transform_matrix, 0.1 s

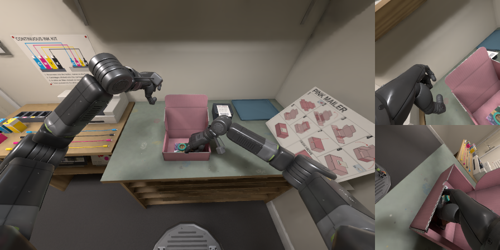R 470 -56 18, 12 -8 -99, 0 100 -8, 0, tips 32 78 94, 29 110 121, 5 40 64, -9 38 59, -22 37 54. L 550 117 306, 31 -12 -94, -92 21 -33, 24, tips 16 -20 106, 17 -74 107, 6 -44 74, -10 -40 66, -21 -39 59. Base. Head -1 42. Camera 97 -2 578, 72 -1 -70, -1 -100 0
right matrix: -0.993 -0.004 0.119 0.470 -0.014 0.997 -0.082 -0.056 -0.118 -0.083 -0.990 0.018; gripper: 0.000; thumb: 0.032 0.078 0.094; index: 0.029 0.110 0.121; middle: 0.005 0.040 0.064; ring: -0.009 0.038 0.059; little: -0.022 0.037 0.054
left matrix: -0.238 -0.922 0.307 0.550 -0.970 0.209 -0.124 0.117 0.050 -0.327 -0.944 0.306; gripper: 0.024; thumb: 0.016 -0.020 0.106; index: 0.017 -0.074 0.107; middle: 0.006 -0.044 0.074; ring: -0.010 -0.040 0.066; little: -0.021 -0.039 0.059
base: 0.000 0.000 0.000
head: -0.009 0.726

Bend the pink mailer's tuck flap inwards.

right matrix: -0.993 -0.003 0.121 0.468 -0.020 0.990 -0.137 -0.058 -0.119 -0.138 -0.983 0.005; index: 0.030 0.106 0.122; ring: -0.009 0.038 0.058; little: -0.022 0.038 0.054
left matrix: -0.141 -0.956 0.258 0.576 -0.990 0.130 -0.063 0.081 0.026 -0.264 -0.964 0.315; gripper: 0.025; thumb: 0.016 -0.019 0.106; index: 0.016 -0.074 0.107; ring: -0.010 -0.040 0.067
head: -0.011 0.725
